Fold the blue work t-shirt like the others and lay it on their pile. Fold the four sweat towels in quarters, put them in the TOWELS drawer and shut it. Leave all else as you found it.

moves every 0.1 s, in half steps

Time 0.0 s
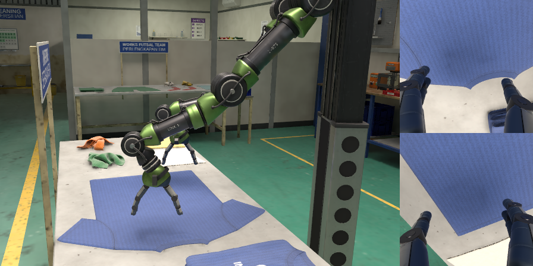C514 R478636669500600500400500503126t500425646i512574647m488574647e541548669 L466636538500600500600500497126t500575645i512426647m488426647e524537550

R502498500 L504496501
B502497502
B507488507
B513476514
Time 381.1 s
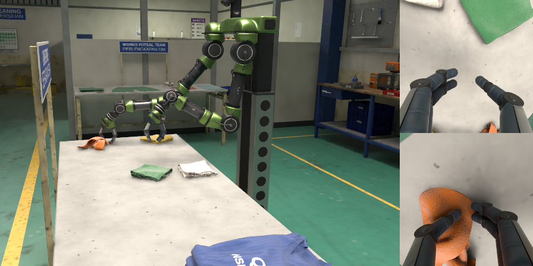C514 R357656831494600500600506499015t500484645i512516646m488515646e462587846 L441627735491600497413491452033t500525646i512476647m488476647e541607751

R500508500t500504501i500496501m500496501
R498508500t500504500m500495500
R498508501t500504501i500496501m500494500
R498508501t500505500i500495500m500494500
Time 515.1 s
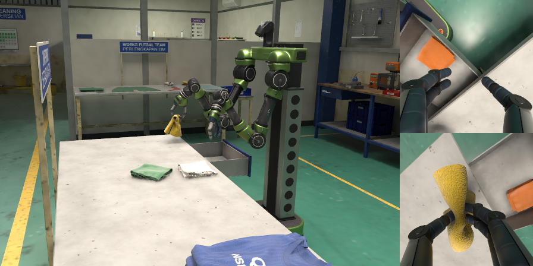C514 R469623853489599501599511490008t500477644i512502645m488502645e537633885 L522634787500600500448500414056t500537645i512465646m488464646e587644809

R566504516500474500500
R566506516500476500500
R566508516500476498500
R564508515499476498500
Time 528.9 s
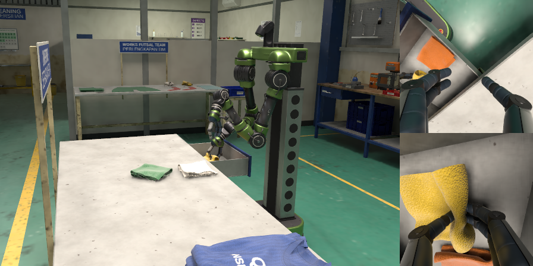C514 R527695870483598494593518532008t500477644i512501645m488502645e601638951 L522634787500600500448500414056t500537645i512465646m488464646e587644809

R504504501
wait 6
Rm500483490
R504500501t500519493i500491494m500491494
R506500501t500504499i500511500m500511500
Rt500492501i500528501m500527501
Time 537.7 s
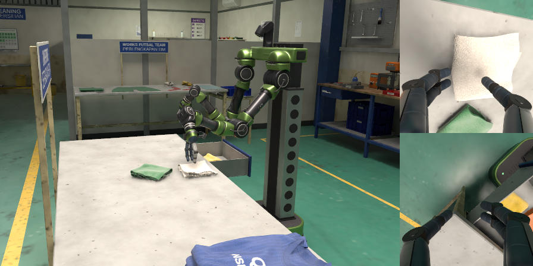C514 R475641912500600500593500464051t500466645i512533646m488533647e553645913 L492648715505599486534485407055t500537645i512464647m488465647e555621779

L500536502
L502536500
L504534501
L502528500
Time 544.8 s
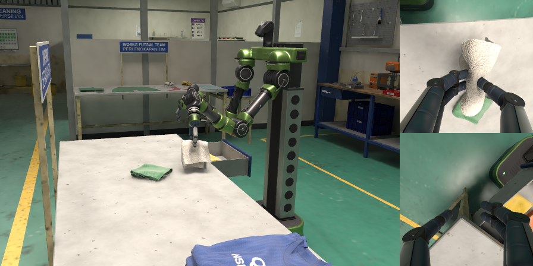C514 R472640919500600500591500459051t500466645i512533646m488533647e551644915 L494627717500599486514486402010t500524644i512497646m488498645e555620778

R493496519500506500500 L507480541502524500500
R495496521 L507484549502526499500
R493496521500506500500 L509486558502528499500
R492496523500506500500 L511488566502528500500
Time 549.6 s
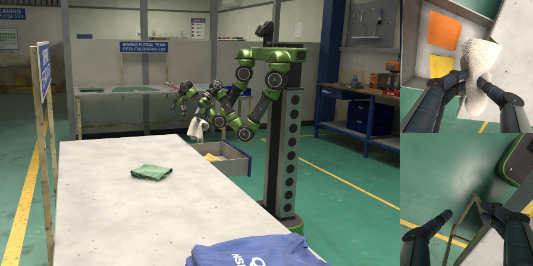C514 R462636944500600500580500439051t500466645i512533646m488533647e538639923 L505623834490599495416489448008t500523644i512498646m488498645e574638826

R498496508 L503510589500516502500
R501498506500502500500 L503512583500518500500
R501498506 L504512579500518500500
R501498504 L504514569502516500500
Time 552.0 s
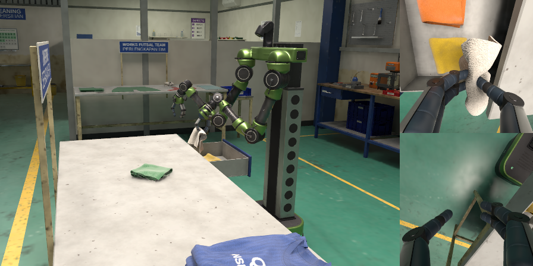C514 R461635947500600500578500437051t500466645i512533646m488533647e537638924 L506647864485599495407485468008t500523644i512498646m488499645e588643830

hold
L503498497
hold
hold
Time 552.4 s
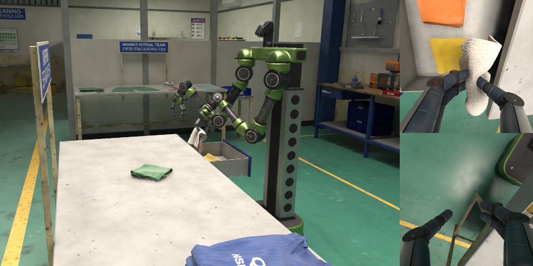C514 R461635947500600500578500437051t500466645i512533646m488533647e537638924 L506647864485599495407485468008t500523644i512498646m488499645e588643830

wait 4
L502504499
L502512499498502501500
L502520499497502503500
L502526500
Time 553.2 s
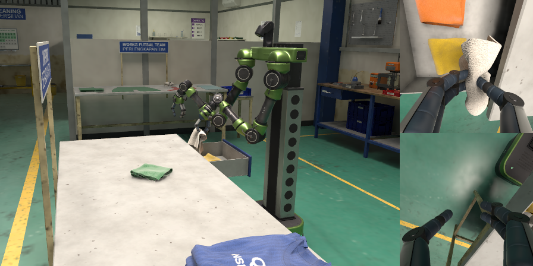C514 R461635947500600500578500437051t500466645i512533646m488533647e537638924 L505648864485599495407484468008t500523644i512498646m488499645e589643829

L500532498499500504500
L497534497499500506500
L495536497499500506500
L495536497499502506500
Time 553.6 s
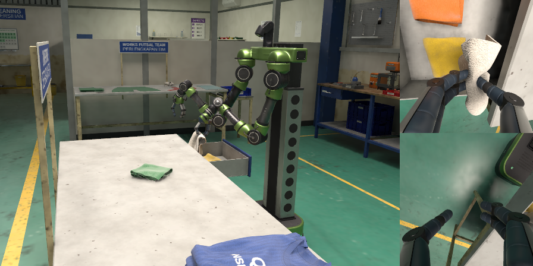C514 R461635947500600500578500437051t500466645i512533646m488533647e537638924 L505654863482598494407481468008t500523644i512498646m488499645e592644827

L491536496499502506500
L487534493498500508500
L480532491498500508500
L476532490498500508500
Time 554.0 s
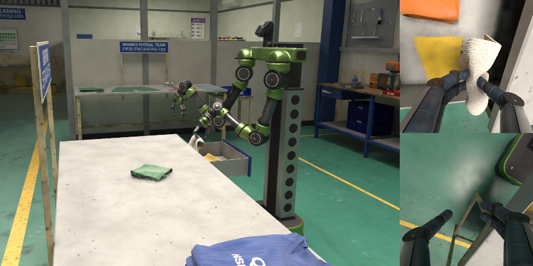C514 R461635947500600500578500437051t500466645i512533646m488533647e537638924 L502661862479597493408478468008t500523644i512498646m488499645e594645825

L472530489498502508500
L474530490498502508500
L483528492496502507500
L497526497496500507500
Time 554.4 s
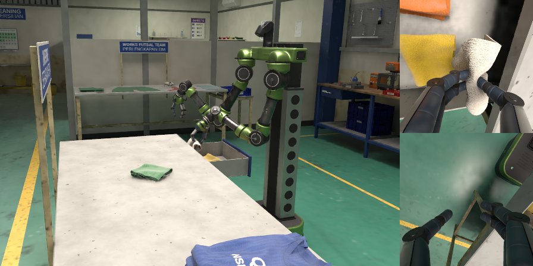C514 R461636947500600500578500437051t500466645i512533646m488533647e537638924 L497666861475597492409474469008t500523644i512498645m488499645e595645824

R502498499 L514524503498500508500
L529524509499500506500
L537522511499502506500
L540522512
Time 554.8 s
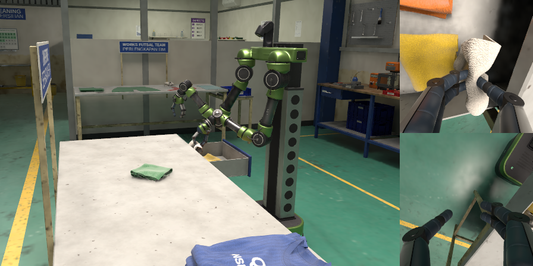C514 R461636947500600500578500437051t500466645i512533646m488533647e537638924 L500670862472596491410470469008t500523644i512498645m488499645e599646823

L542520512
L544520513500500500500
L544518513500500498500
L546516515501500496500
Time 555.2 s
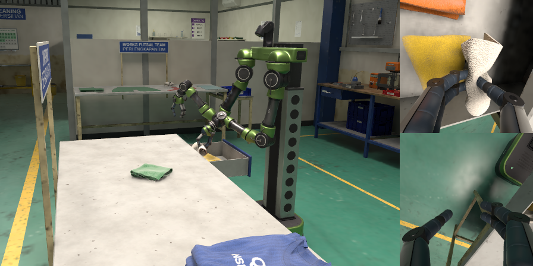C514 R461636947500600500578500437051t500466645i512533646m488533647e537638924 L508674864471595491410470469008t500523644i512498645m488499645e603647820

L546516515501500496500
L544518515501500496500
L542518512501500494500
L540520512502502492500
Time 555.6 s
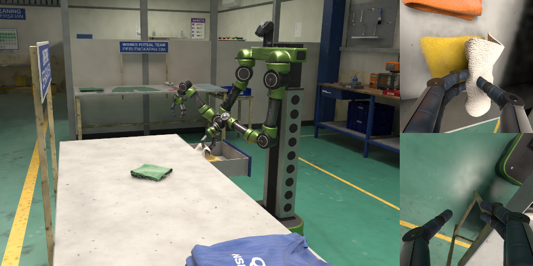C514 R461636947500600500578500437051t500466645i512533646m488533647e537638924 L515677867474596491409472469008t500523644i512498645m488499645e606647819

L538522511502500490500
L537524511504500491500
L535524510504500491500
L533526510504502491500
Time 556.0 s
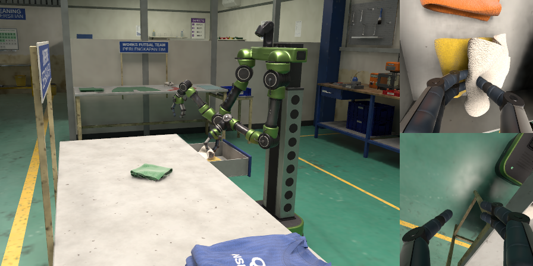C514 R461636947500600500578500437051t500466645i512533646m488533647e537638924 L521681869479598493408478468008t500523644i512498645m488499645e608647817

L529526509503502488500
L525528508503502486500
L521526505505500487500
L519524505505500487500
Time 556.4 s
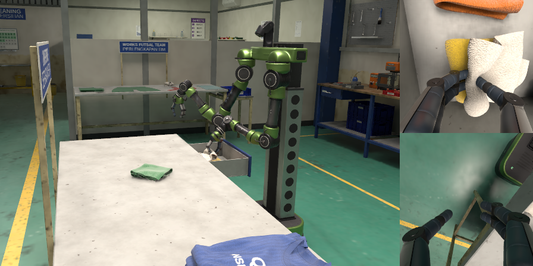C514 R461636947500600500578500437051t500466645i512533646m488533647e537638924 L526686871486599495406486468008t500523644i512498646m488498645e608648817

L516520504504500491500
L512516503502500492500
hold
hold
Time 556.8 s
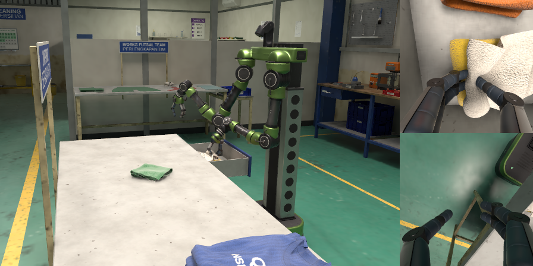C514 R461636947500600500578500437051t500466645i512533646m488533647e537638924 L528689871491600497406491468008t500523644i512497646m488498645e608648817

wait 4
Lt500479492i500516491m500515492
L504500499500500498500t500489497i500501497m500500498
L506500499t500504501i500480501m500480501
L506500501t500511502i500471501m500470501
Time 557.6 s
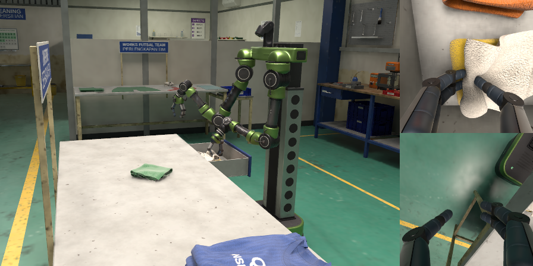C514 R461636947500600500578500437051t500466645i512533646m488533647e537638924 L528690871492600497406492467019t500523644i512487647m488488646e608648817

L506498501502500499500t500514502i500472500m500472500
L506498501t500513501m500480499
L506498499500500498500t500509501i500493500m500493500
L506500499500500498500t500506500i500499500m500499500
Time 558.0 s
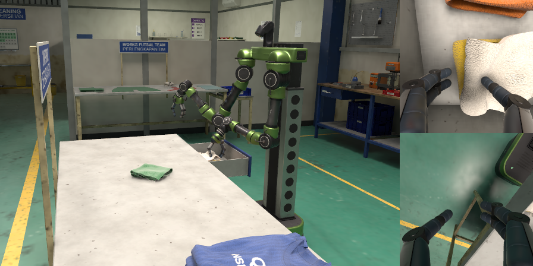C514 R461636947500600500578500437051t500466645i512533646m488533647e537638924 L529689872493600498406493467055t500537646i512465647m488465646e608648817

Li500502500m500502500
L504498501500500498500t500502500
L506498501t500500501m500501500
L506498501500500498500t500499500
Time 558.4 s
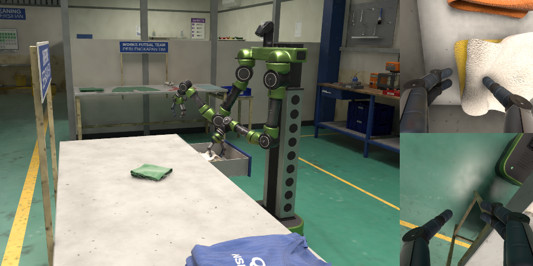C514 R461636947500600500578500437051t500466645i512533646m488533647e537638924 L530689872494600498406494467055t500538646i512467647m488467646e608648817

Lt500498500
Lt500497500
Lt500497500
Lt500497500
Lt500497500
Lt500497500
Lt500497500
hold
L502502500t500497499
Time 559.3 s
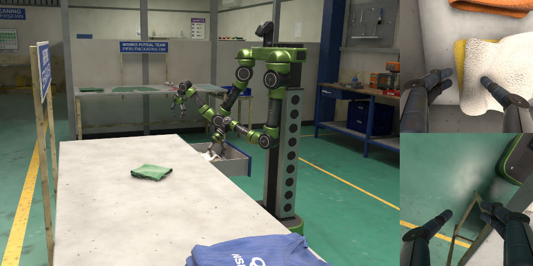C514 R461636947500600500578500437051t500466645i512533646m488533647e537638924 L530689872494600498406494467051t500535646i512467647m488467646e608648817

hold
hold
Lt500499500
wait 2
Lt500500501
L502494499
L502486499
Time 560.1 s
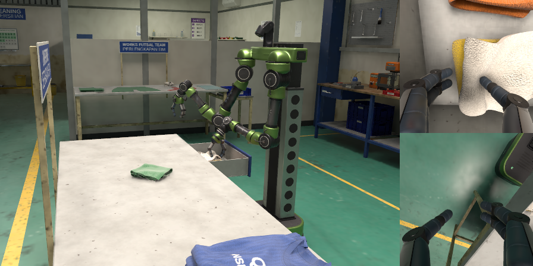C514 R461636947500600500578500437051t500466645i512533646m488533647e537638924 L530689872494600498406494467050t500533646i512467647m488467646e608648817

L500472498t500501500
L499460498
L497452497
L495448497
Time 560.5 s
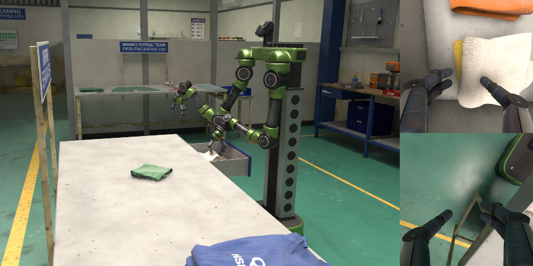C514 R461636947500600500578500437051t500466645i512533646m488533647e537638924 L530684872495600498406494467051t500534646i512467647m488467646e607647818

L493448496
L491448494500500498500
L490450489
L489450485
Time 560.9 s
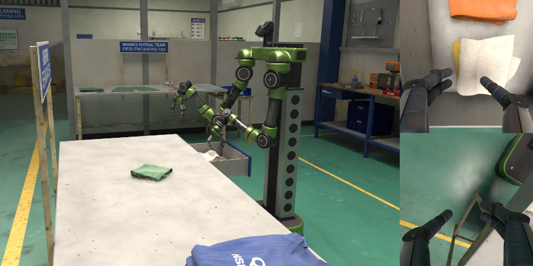C514 R461636947500600500578500437051t500466645i512533646m488533647e537638924 L528675871495600498406495467051t500534646i512467647m488467646e605647820

L486450480
L485452476500500498500
L482454473
L480456471
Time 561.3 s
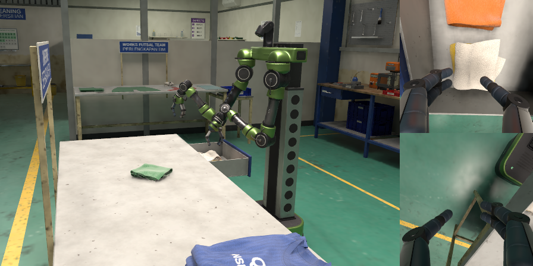C514 R461636947500600500578500437051t500466645i512533646m488533647e537638924 L525667867496600499406496468051t500534646i512467647m488467646e603647821

L480460471
L486468474
L490478481
L495488488500500500500
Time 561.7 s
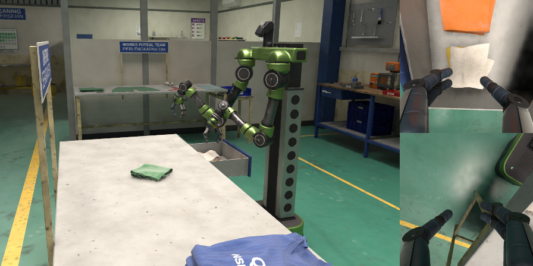C514 R461636947500600500578500437051t500466645i512533646m488533647e537638924 L522661863496600499405496468051t500534646i512467647m488467646e600646822

hold
hold
hold
L500500490501500502500t500504500i500496500m500496500
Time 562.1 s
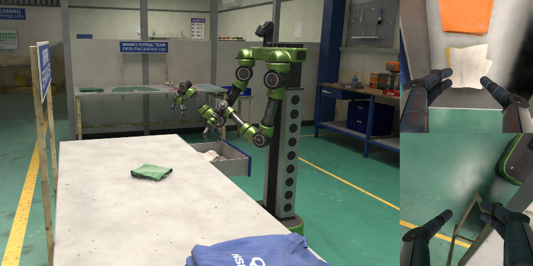C514 R461636947500600500578500437051t500466645i512533646m488533647e537638924 L521660862497600499405496468051t500534646i512467647m488467646e600646822

L496500481503500503500t500510500i500490500m500490500
L491502467507500506500m500491500
L487502458509500506500
L485506449510500509500
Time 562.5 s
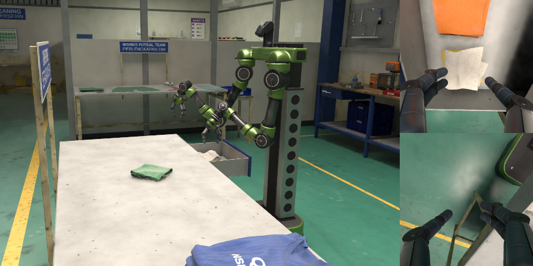C514 R461636947500600500578500437051t500466645i512533646m488533647e537638924 L519661857494600503406495467069t500543646i512458647m488458646e602647819

L482510444510500511500i500499500
L481514440512498511500
L479518440512498511500
L479520442513498513500
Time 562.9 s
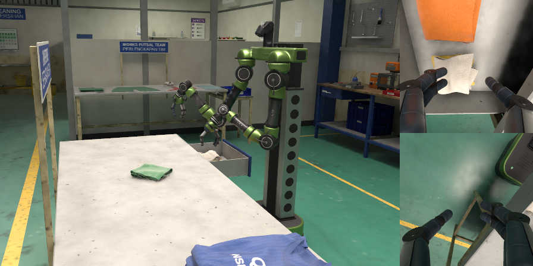C514 R461636947500600500578500437051t500466645i512533646m488533647e537638924 L516664847488599510406492466070t500544646i512457647m488458646e608648814

L478522445513500513500
L480524448514500511500
L479526452512500511500
L480532454512498511500
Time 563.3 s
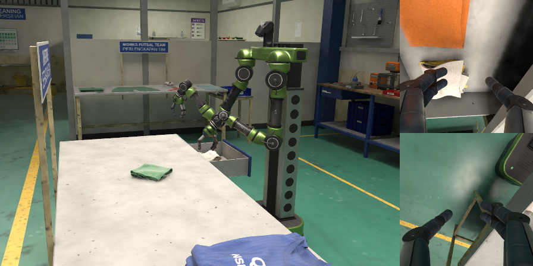C514 R461636947500600500578500437051t500466645i512533646m488533647e537638924 L511668839481597517407488465070t500544646i512457647m488458646e614648811

L479536458512498511500
L481542458514498510500
L481548460514498510500
L480552462512498509500
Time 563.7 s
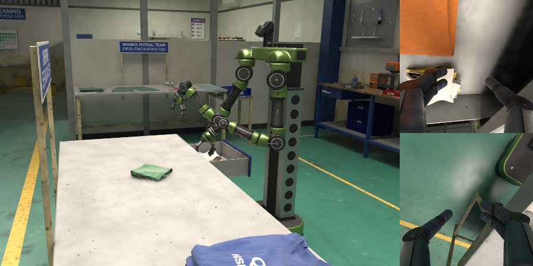C514 R461636947500600500578500437051t500466645i512533646m488533647e537638924 L507676832476594525408486463070t500544646i512457647m488458646e619648810

L481554467512498509500
L484550473510498509500
L487546478509500506500
L490540483507500506500
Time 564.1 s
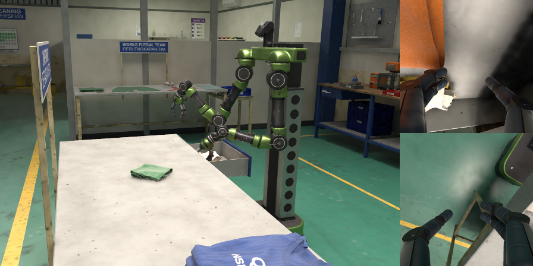C514 R461635947500600500578500437051t500466645i512533646m488533647e537638924 L504684828472591530409485462070t500544646i512457647m488458646e621647811

L493530486505500505500
L498518491
L499508496501498502500
hold
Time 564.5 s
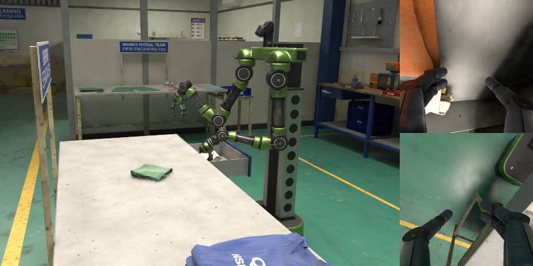C514 R461635947500600500578500437051t500466645i512533646m488533647e537638924 L503688826470590532409484461070t500544646i512457647m488458646e622647811

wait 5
L502498500
hold
hold
L504494499498502500500t500492500i500508500m500509500
L508492500496502499500t500488500i500512500m500512500
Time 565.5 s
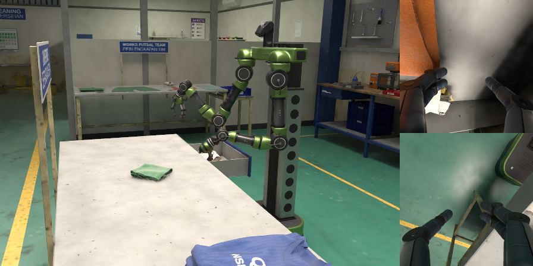C514 R461636947500600500578500437051t500466645i512533646m488533647e537638924 L503687827470590532409484461068t500543646i512458647m488459646e622647811

L513488499494500499500i500512500m500512500
L516486500493500496500t500488500i500512500m500512500
L519482498491500496500t500487500i500512500m500512500
L521480499491500496500t500487500i500512500m500512500
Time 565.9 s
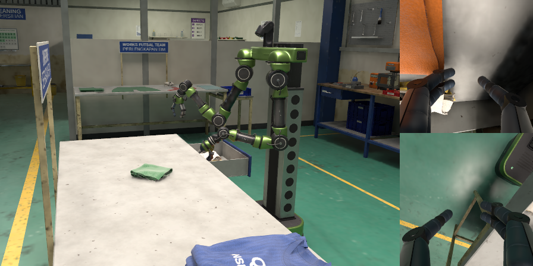C514 R461635947500600500578500437051t500466645i512533646m488533647e537638924 L505685826472592528409484462037t500528646i512473647m488474647e623647811

L525482500489500495500t500489500i500512500m500511500
L529482499487500495500t500493498i500506499m500505499
L535486500484500496500t500496500i500503500m500503500
L539488499484500496500t500494498i500504499m500504499
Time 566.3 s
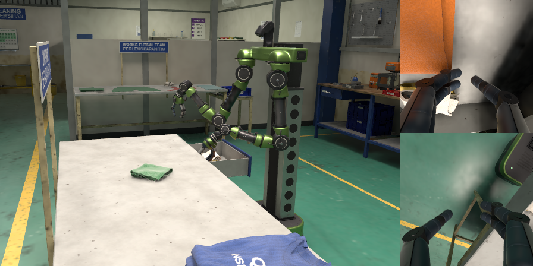C514 R461636947500600500578500437051t500466645i512533646m488533647e537638924 L510682826474594521408483464017t500517645i512483646m488483646e625647810

L543494500485500494500t500487495i500510497m500510497
L546496499485500494500t500498500i500502500m500501500
L551498500485500494500t500504502m500499501
L554500498485500494500
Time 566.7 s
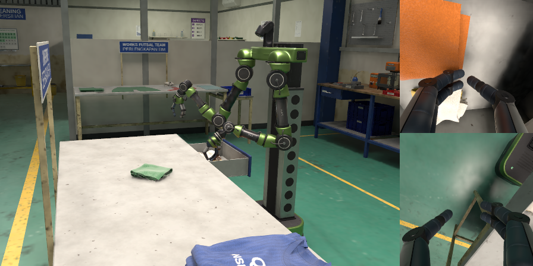C514 R461636947500600500578500437051t500466645i512533646m488533647e537638924 L518682826477597512408483465008t500512644i512487646m488487646e630646808

L556500499485500494500
L556502499485500494500
L554502498485500494500
L551502500485500494500
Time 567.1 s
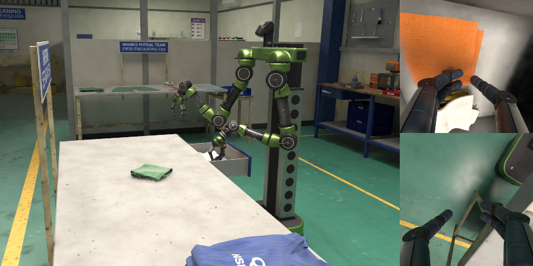C514 R461635947500600500578500437051t500466645i512533646m488533647e537638924 L527682825480598503407482467013t500516646i512486646m488485646e636645804

L547502501485500494500
L543502502487500495500
L538504503491500496500
L536504503
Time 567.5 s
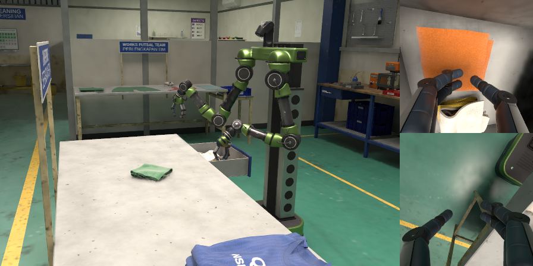C514 R461635947500600500578500437051t500466645i512533646m488533647e537638924 L535682826483598495407482468014t500516646i512486646m488485646e639643800

L534508502
L532510504
L526514502
L522516503
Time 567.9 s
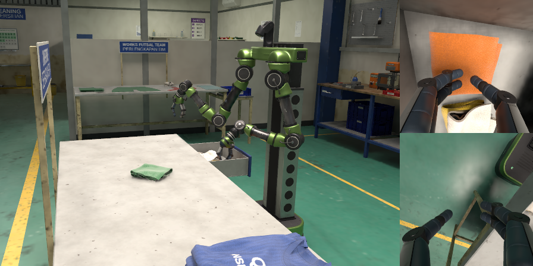C514 R461635947500600500578500437051t500466645i512533646m488533647e537638924 L540684826484598494407483468014t500516646i512486646m488485646e643642797

L514516501
L508516500
L504518499
L502518500
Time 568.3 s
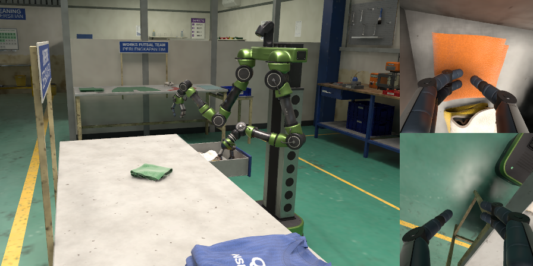C514 R461635947500600500578500437051t500466645i512533646m488533647e537638924 L541687826484599494407483468014t500516646i512486646m488485646e644641796

L502518500
L502518500
L502516500
L502516500
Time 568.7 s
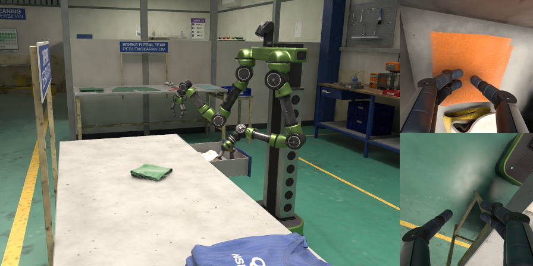C514 R461635947500600500578500437051t500466645i512533646m488533647e537638924 L541690826484599494407483468014t500516646i512486646m488485646e644641796

L502514500
L502510499
L502506499
hold
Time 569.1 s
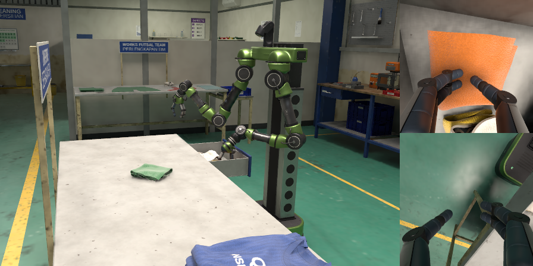C514 R461635947500600500578500437051t500466645i512533646m488533647e537638924 L542692826484599494407483468013t500516646i512486646m488485646e644641796

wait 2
Li500499501
hold
Lm500499501
L500502500
L500504500i500498500
hold
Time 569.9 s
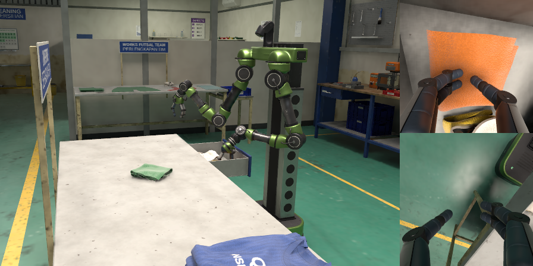C514 R461635947500600500578500437051t500466645i512533646m488533647e537638924 L542693826484599494407483468014t500516646i512485647m488485647e644641796

Lm500498500
L502502500
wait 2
L493500496499500504500
L483500492499500506500i500498501
L472500489498500510500
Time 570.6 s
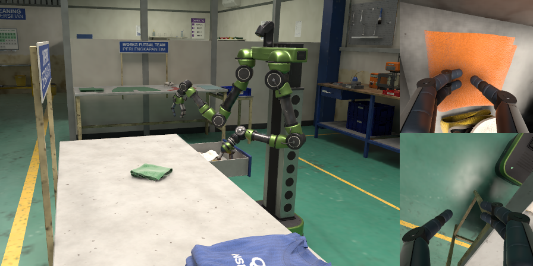C514 R461635947500600500578500437051t500466645i512533646m488533647e537638924 L540693826482598494407481468015t500516646i512484647m488484646e644641796

L468500488496500509500m500499501
L464500487495500511500
L464500487495500511500m500500501
L462500485497500512500
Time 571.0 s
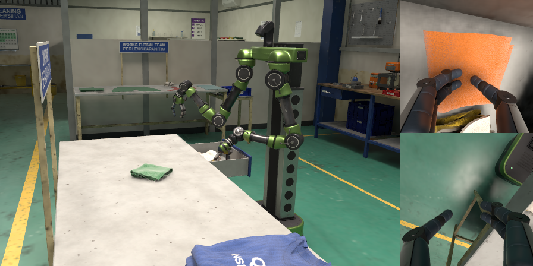C514 R461635947500600500578500437051t500466645i512533646m488533647e537638924 L533693824476597492408475469015t500516646i512484647m488484647e642642798

L464498485498500510500i500500501
L464498485498500510500i500501500
L464500487495500511500
L466500488495500511500
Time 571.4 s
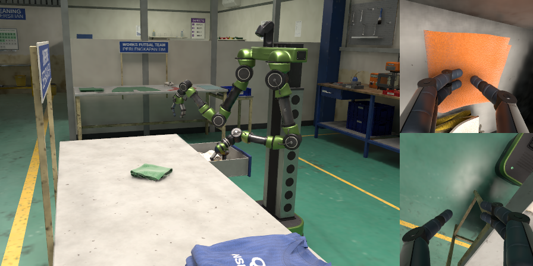C514 R461635947500600500578500437051t500466645i512533646m488533647e537638924 L527692821471595490410469469014t500516646i512485647m488485647e640643801

L470500489496500509500
L481500491m500500499
L491500496499500504500
hold
